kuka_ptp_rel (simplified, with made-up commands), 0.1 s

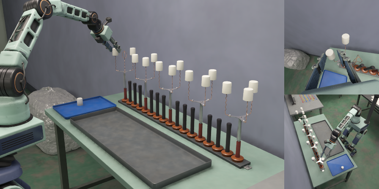R joints -32 46 -21 63 14 27 2, 806 269 325, 71 15 -69, 20 -98 -1, 46. Torso joints 303. Base. Camera -505 -1156 696, 70 64 -32, 67 -74 -2

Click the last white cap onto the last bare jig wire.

PTP_REL {A1 -0.28, A2 -0.73, A3 -0.15, A4 0.72, A5 -0.13, A6 0.01, A7 0.03}
